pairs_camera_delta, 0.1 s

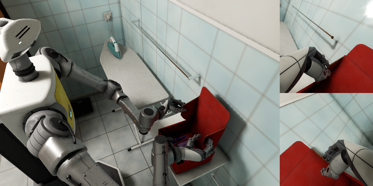R 300 215 829, 62 -47 63, 78 40 -48, 32, tips 15 27 134, 25 74 135, 7 75 135, -12 75 131. L 245 86 970, 95 27 15, -8 70 -71, 3, tips 17 -43 133, 25 -63 135, 6 -61 135, -11 -57 131. Base. Camera 999, -6 -71 -70

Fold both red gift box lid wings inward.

R: position x=-7 y=+5 z=+2 grip=-1 thumb thumb_x=+0 thumb_y=+1 thumb_z=+0 index index_x=+0 index_y=-1 index_z=+0 middle middle_x=+0 middle_y=+0 middle_z=+0 ring ring_x=+0 ring_y=+0 ring_z=+0 | L: position x=-7 y=+5 z=+0 rotation rx=+0.0 ry=+0.1 rz=+0.1 grip=-3 thumb thumb_x=+0 thumb_y=-6 thumb_z=-2 index index_x=-1 index_y=+6 index_z=-2 middle middle_x=+0 middle_y=+2 middle_z=-1 ring ring_x=+0 ring_y=+0 ring_z=+0 | base forward=+0 left=+0 turn_left=+0.0
